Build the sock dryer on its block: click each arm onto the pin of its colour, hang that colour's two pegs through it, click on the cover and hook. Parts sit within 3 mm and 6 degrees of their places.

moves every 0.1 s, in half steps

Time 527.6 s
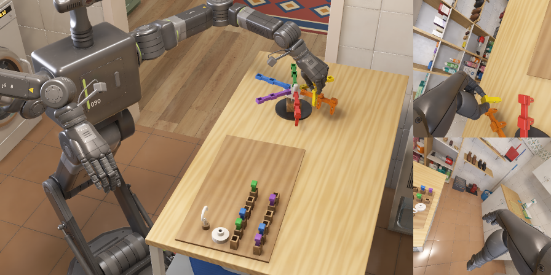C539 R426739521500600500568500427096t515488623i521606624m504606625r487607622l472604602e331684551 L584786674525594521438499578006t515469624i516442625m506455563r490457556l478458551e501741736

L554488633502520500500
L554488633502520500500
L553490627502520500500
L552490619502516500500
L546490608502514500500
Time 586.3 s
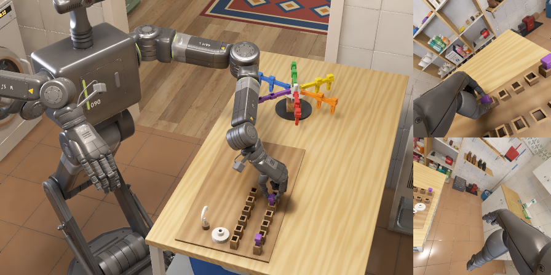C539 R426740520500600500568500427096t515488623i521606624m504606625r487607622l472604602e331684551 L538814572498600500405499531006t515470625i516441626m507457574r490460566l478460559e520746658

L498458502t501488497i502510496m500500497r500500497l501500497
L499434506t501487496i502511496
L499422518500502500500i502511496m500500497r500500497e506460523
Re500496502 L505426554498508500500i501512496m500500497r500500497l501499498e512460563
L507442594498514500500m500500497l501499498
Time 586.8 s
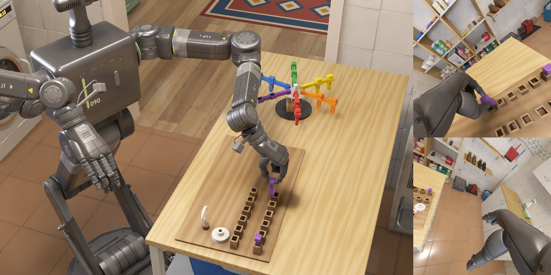C539 R426739520500600500568500427096t515488623i521606624m504606625r487607622l472604602e331683551 L538800575499600499406499533004t515468624i516441625m507456570r490460562l479460556e522739663

L512466632500518500500m500500497r500500497l500500498
L512468644500522500500m500500497l500500498
L513476650500526500500m500500497r500499497l500500498
L510478646500528500500
L510478646500528502500m500500497l500499498
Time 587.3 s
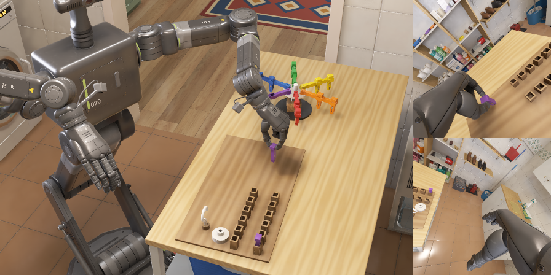C539 R426739521500600500568500427096t515488623i521606624m504606625r487607622l472604602e331683551 L542794608499600499413500550004t515468624i516441625m507456566r490459558l479460553e521738700

L510478644500530502500r499499498
L510478646500530502500
L510478648500530500500m500499499r500499499l500499499
L510478646500530500500
L512478646500532500500e398520606
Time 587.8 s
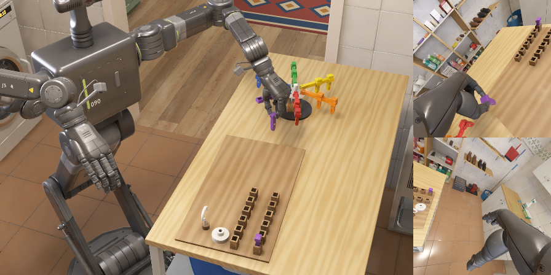C539 R426739521500600500568500427096t515488623i521606624m504606625r487607622l472604602e331683551 L544788646498600499429499571005t515468624i516441625m507455563r490458556l478458551e502740735

L512478644500530500500e401526585
L514478644500530500500
L510478636500528500500
L512482632502526502500
L509482616500520500500
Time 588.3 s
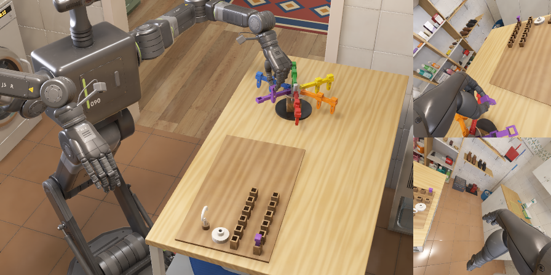C539 R426739521500600500568500427096t515488623i521606624m504606625r487607622l472604602e331683551 L547784679498600499446500584005t515468624i516441625m507455563r490458556l478458551e481746751

L509486604500518500500e461518519
L506494586502514500500e470518513
L505502568502512502500
L503514542
L504522522
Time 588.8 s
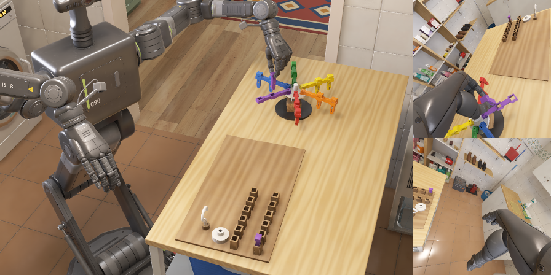C539 R426739521500600500568500427096t515488623i521606624m504606625r487607622l472604602e331683551 L549784696497600499454500589005t515468624i516441625m507455563r490458556l478458551e475749754

L501518506
hold
L499500496
hold
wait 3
L501498494
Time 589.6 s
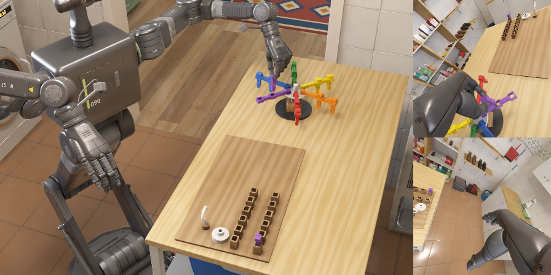C539 R426739521500600500568500427096t515488623i521606624m504606625r487607622l472604602e331683551 L549786697497600499454500589005t515468624i516441625m507455563r490458556l478458551e474749754

L501498492
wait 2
L499498496
hold
L499500496
L497508496504500499500
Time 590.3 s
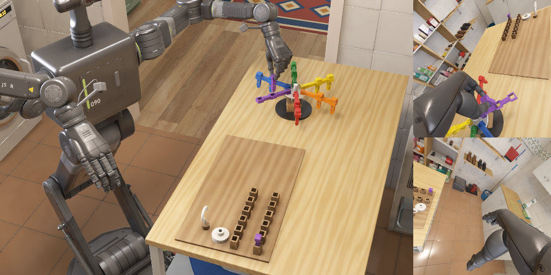C539 R426739521500600500568500427096t515488623i521606624m504606625r487607622l472604602e331683551 L549787696497600499454500589005t515468624i516441625m507455563r490458556l478458551e474749754

L497514496506502501500
L497520496
L499520496
L500526498
R499500496 L498532498
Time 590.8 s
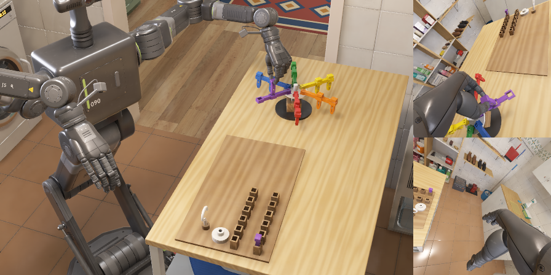C539 R426739521500600500568500427096t515488623i521606624m504606625r487607622l472604602e331683551 L549792696497600502455497589005t515468624i516441625m507455563r490458556l478458551e474749754

L498542498
L497546496
L499544496
L500538498e496510501
L500528498
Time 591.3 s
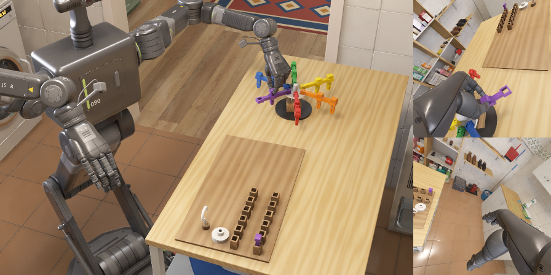C539 R426739521500600500568500427096t515488623i521606624m504606625r487607622l472604602e331683551 L548802696497600502455497589005t515468624i516441625m507455563r490458556l478458551e474749754

L498518498t502488496r499499500
hold
hold
L499498496
hold
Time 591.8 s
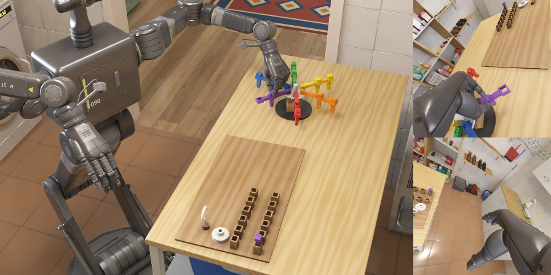C539 R426739521500600500568500427096t515488623i521606624m504606625r487607622l472604602e331684551 L548804696497600501455497589005t516468624i516441625m507455563r490457556l478458551e474750754

Lt501489497i502511497
Lt501495499i501505499
L500496498t500501500i500500499
L500494498i500499500
L500490498t500502500i500499500
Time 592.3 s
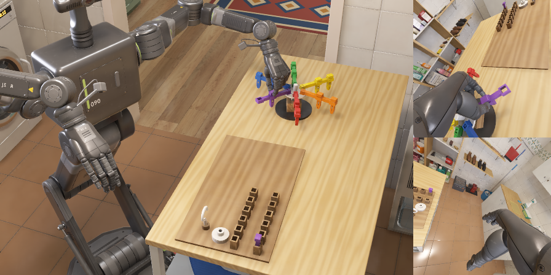C539 R426739521500600500568500427096t515488623i521606624m504606625r487607622l472604602e331684551 L548804697497600502455497589007t516469624i516439626m507455563r490457556l478458551e474750754

L499478496t500502500i500498500
L499464492t500503500i499497500
L495456472500498500500t499506500i499493500m500499503r500501504l500501501
L493462442500494500500t499504500i499493500m500500505l501502505
L489474407500490500500i500495500m500503506r501503504l500502504
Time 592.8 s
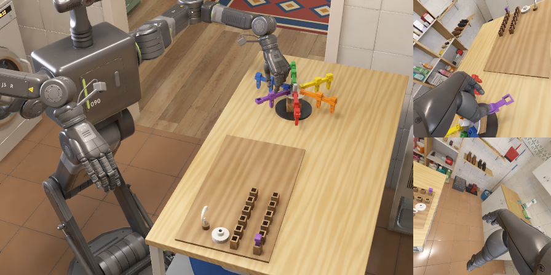C539 R426739521500600500568500427096t515488623i521606624m504606625r487607622l472604602e331684551 L547796690497600501453497588017t515475624i515432625m507455567r490458560l478460554e475749754

L486492381500488500500t500501500m499501506r500501505l501502506e543486481
L481502361500484500500m499499504r500501505e560482470
L480506351500482498500m499499504r500500504l501500504e570484460
L479508347500480498500m500500502l500500502
L479508347498480498500m500500502r500500501
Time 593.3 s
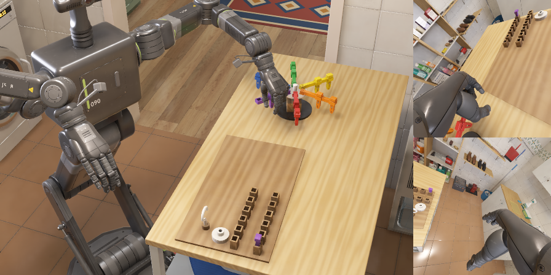C539 R426739521500600500568500427096t515488623i521606624m504606625r487607622l472604602e331683551 L543797662497600501443497582017t515476624i515430626m506456573r490460565l479461559e489744746

L479508347498478500500m500500502
L479506347498476500500
L479506347500476498500
L479506347500476498500
L479506347500474498500e581484349
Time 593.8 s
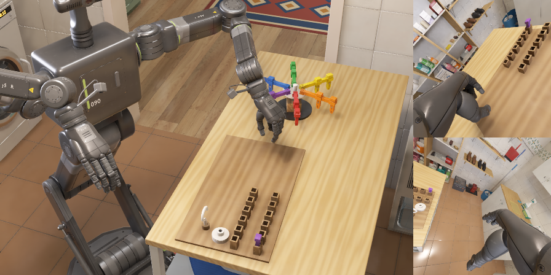C539 R426739521500600500568500427096t515488623i521606624m504606625r487607622l472604602e331683551 L538799623498600501428498569017t515476624i515430626m506456574r490460566l478461559e512739721

L479506347498474498500e567482343
L477506348498474498500
L477506350498476498500
L478506352500476498500
L478506352500478498500e502500329
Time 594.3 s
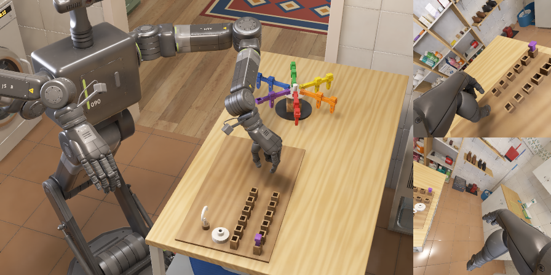C539 R426740520500600500568500427096t515488623i521606624m504606625r487607622l472604602e331683551 L533801587499600500415499553017t515476624i515430626m506456574r490460566l478461559e523737682

L477506350500478498500
L478506352500478498500
L476506354500480498500
L479506360500482498500e438514348
Re500498498 L481506371498484498500
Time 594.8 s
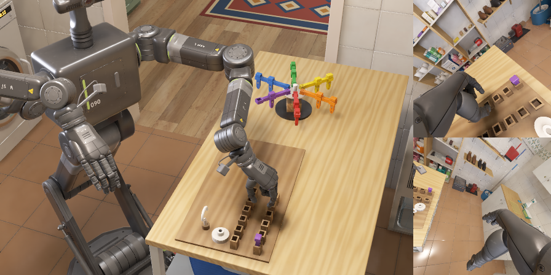C539 R426739520500600500568500427096t515488623i521606624m504606625r487607622l472604602e331683552 L528803553499600501408499539017t515476624i515430626m506456574r490460566l478461559e515740644

L483504385498486498500
L484512405498490500500
L489510423500492498500
L494518448
L497528472500498498500
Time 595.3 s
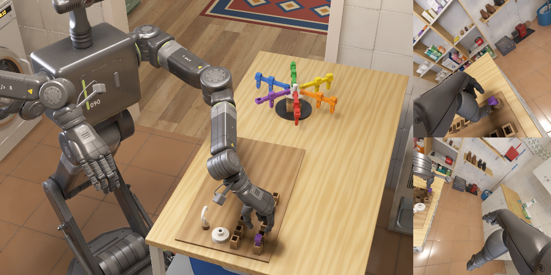C539 R425740520500600500568500427096t515488623i521606624m504606625r487607622l472604602e331683551 L525807533500600501405500532017t515476624i515430626m506456574r490460566l478461559e498745621

L500524490
hold
L502500502
hold
hold
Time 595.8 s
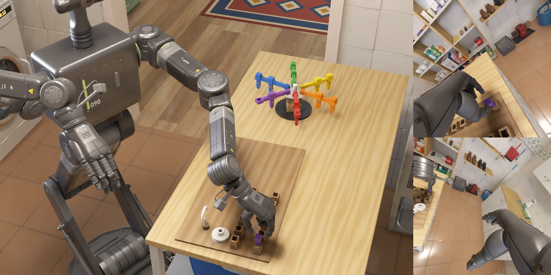C539 R426740520500600500568500427096t515488623i521606624m504606625r487607622l472604602e331683551 L525809532500600500405500532017t515476624i515430626m506456574r490460566l478461559e496747618

L499512504498500500500t500498501i500504500
L499524506t500496501i500506500
L499528506498500500500t500496500i500506500e498510502
L501518506t500494500i500506500
Lt500495500i500506500
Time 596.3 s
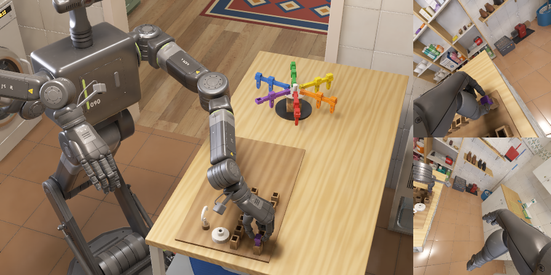C539 R426740520500600500568500427096t515488623i521606624m504606625r487607622l472604602e331683551 L525814532500600499405500532008t515470625i515437626m506456575r490460566l478461559e496749619

Lt500495500i501506500
L498496502t500495500i501507500
L498492502t500495498i501505498m500500499
L498478502t500490497i501510496m500500497r500500498l501499498
L501458504t501486495i502513494r500500497
